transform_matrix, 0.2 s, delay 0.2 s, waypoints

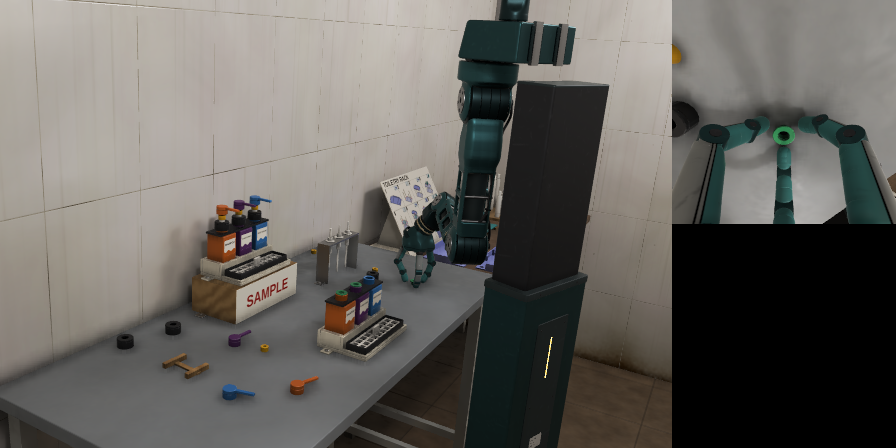R 357 -136 16, 0 0 -100, -93 -35 0, 40, tips 0 -29 153, 24 14 152, -25 14 153. Base. Camera -895 1267 702, 73 -63 -28, -64 -76 6
matrix: 0.355 -0.935 0.000 0.357 -0.935 -0.355 -0.001 -0.136 0.001 0.001 -1.000 0.016; gripper: 0.040; thumb: 0.000 -0.029 0.153; index: 0.024 0.014 0.152; middle: -0.025 0.014 0.153
base: 0.000 0.000 0.000

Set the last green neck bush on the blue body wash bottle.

matrix: 0.354 -0.935 0.000 0.357 -0.935 -0.354 -0.001 -0.136 0.001 0.001 -1.000 0.017; gripper: 0.025; thumb: 0.000 -0.018 0.153; index: 0.018 0.011 0.152; middle: -0.017 0.010 0.153
